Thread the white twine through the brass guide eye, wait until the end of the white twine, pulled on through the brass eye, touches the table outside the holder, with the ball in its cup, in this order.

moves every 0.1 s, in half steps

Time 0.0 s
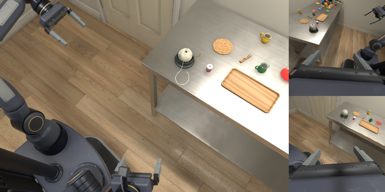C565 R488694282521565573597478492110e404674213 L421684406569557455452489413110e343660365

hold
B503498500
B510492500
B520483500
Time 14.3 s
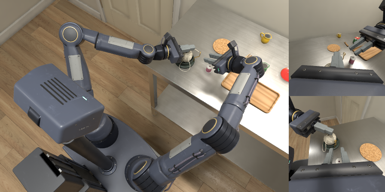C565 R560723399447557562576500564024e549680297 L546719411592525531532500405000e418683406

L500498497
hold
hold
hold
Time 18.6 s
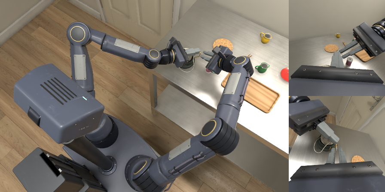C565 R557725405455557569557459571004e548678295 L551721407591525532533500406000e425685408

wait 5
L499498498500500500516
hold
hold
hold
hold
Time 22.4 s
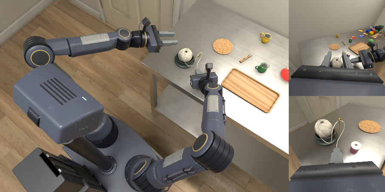C565 R551743394490557581599500513000e539668282 L524702410592531522523500403035e401660368

hold
hold
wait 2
R499498498500500500515
hold
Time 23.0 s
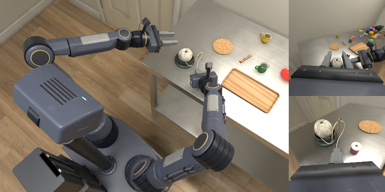C565 R551743395490557581599500513000e539668283 L524701410592531522523500403035e401660368

hold
hold
hold
hold
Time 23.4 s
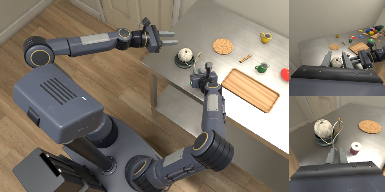C565 R551743395490557581599500513015e539668283 L524701410592531522523500403035e401660368

R499498498500500500509
R500494497
R501488494500500500508
R503476487
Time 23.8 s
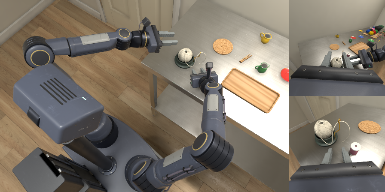C565 R551742394490557581599500513032e538667282 L524702410592531522523500403035e401660368

R502464480500500500507
R506450472
R508436468500500500508
R514422463
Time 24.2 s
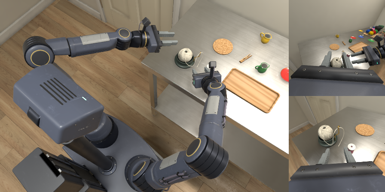C565 R552732389490557581599500512047e532663276 L524701410592531522523500403035e401660368

R515418462500500500503
R514420463
R512426464
R510438471
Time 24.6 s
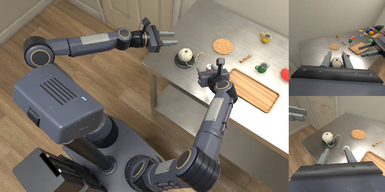C565 R555716382490557581599500512050e525660268 L524701410592531522523500403035e401660368

R506460479
R504478489
hold
hold
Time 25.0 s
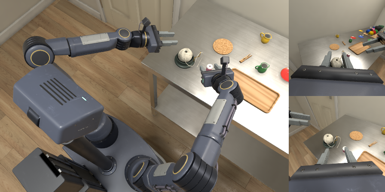C565 R556711379490557581599500512050e523659265 L524702410592531522523500403035e401660368

R497498500
hold
hold
hold
hold
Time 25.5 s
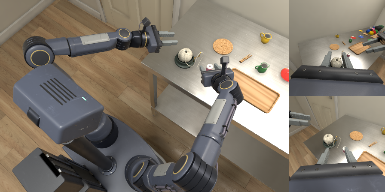C565 R556711379490557581599500512050e523659265 L524702410592531522523500403035e401660368

hold
hold
hold
hold
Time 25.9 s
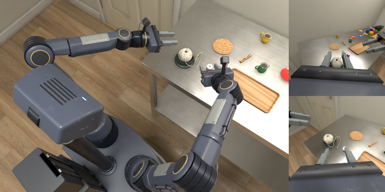C565 R556711379490557581599500512050e523659265 L524701410592531522523500403035e401660368

done
